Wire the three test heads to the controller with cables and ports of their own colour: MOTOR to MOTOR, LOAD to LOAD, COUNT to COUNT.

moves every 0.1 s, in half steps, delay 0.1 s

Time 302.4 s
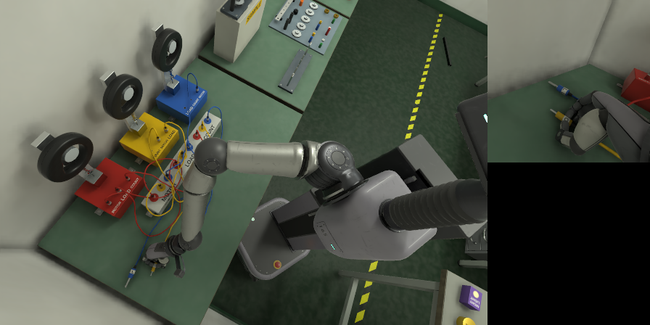C567 R462726241488585448403500523000t515528590i516547591m505536561r491534555e504632304

Rt500504498i500496498m500500497
Rt500503499i500497499r500500498
R502494500m500500497r500500498
R502478500r500500498
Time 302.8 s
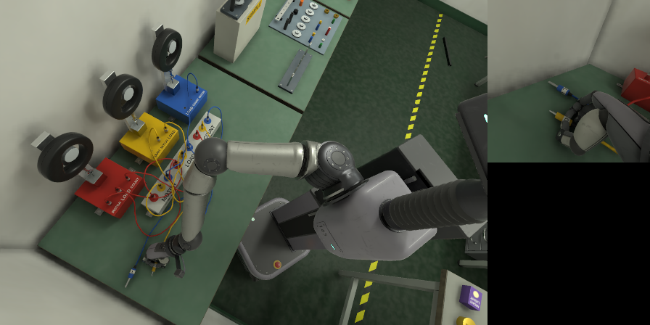C567 R462726241488585448403500523000t515529590i516546591m505536558r491534552e504632304

R502454502504500500500m500500497r500500498
R500424506512498502500r500501498
R500402512520494502500i501496498m500501499
R500390526532492504500r500501499
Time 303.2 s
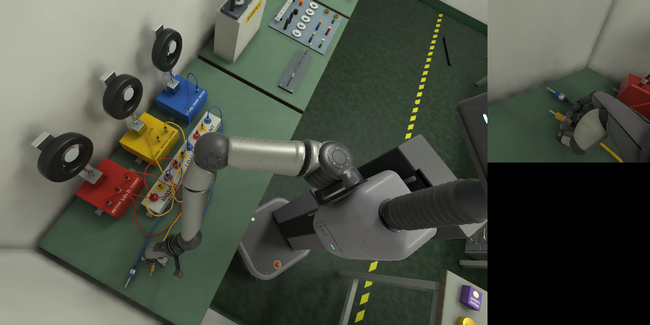C567 R462719242488586451403499522000t515529590i516546592m506536554r491534549e504628305

R498386538542490504500
R497396554548490507500t500505499m500500499r500501499e528384500
R497410568550492509500t501506498i501495497
R497430578552492509500i501494496r500501498
